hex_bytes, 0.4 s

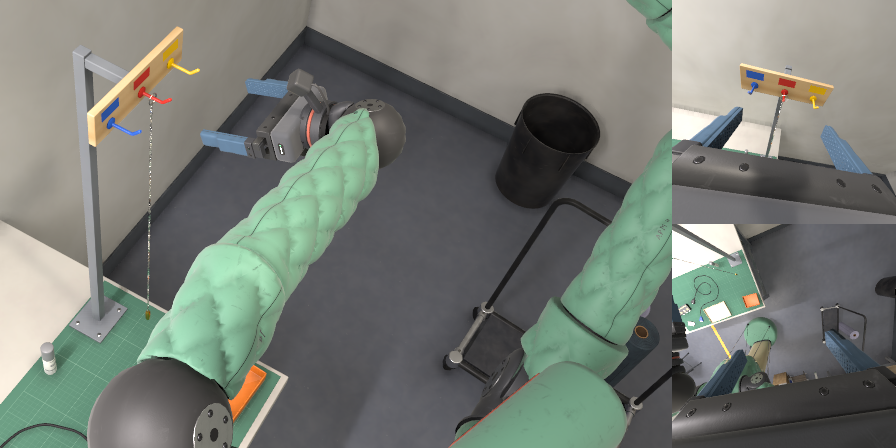R 268 697 1008, 0 100 0, 51 0 86, 110. L 21 836 806, -83 38 40, 44 0 90, 110. Camera 2378, 15 79 60, 98 -19 0

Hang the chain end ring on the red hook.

done
